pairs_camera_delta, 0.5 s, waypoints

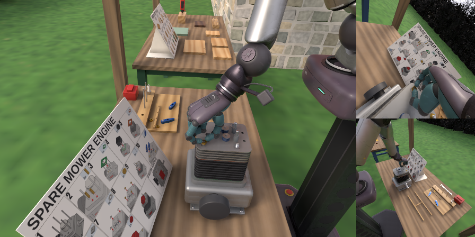R 63 62 612, -2 81 58, -95 17 -27, 2, tips 17 34 107, 18 57 108, 6 44 65, -10 41 59, -21 41 53. Base. Camera 628, 3 -81 -59

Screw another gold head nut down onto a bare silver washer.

position x=+3 y=+2 z=-1 rotation rx=-1.5 ry=+55.3 rz=+39.9 grip=-2 thumb thumb_x=+1 thumb_y=+11 thumb_z=-5 index index_x=+2 index_y=-9 index_z=-6 middle middle_x=+0 middle_y=+1 middle_z=-2 ring ring_x=-1 ring_y=+1 ring_z=-3 little little_x=+0 little_y=+1 little_z=-2 | base forward=+0 left=+0 turn_left=+0.0
